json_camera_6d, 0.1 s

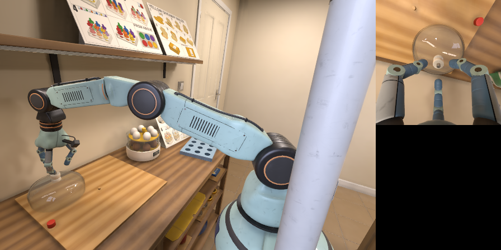R -489 148 634, -18 92 35, -65 16 -74, 51, tips 0 -33 147, 29 16 146, -29 17 147. Base. Camera 540, 8 -94 -34
{"arm": {"position": [-0.489, 0.148, 0.634], "rotation": [0.738, 0.363, -0.568, -0.650, 0.157, -0.744], "gripper": 0.051, "thumb": [0.000, -0.033, 0.147], "index": [0.029, 0.016, 0.146], "middle": [-0.029, 0.017, 0.147]}, "base": [0.000, 0.000, 0.000]}

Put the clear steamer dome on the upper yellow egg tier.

{"arm": {"position": [-0.495, 0.163, 0.639], "rotation": [0.738, 0.364, -0.568, -0.650, 0.156, -0.744], "gripper": 0.043, "thumb": [0.000, -0.027, 0.147], "index": [0.025, 0.014, 0.147], "middle": [-0.024, 0.014, 0.147]}, "base": [0.000, 0.000, 0.000]}
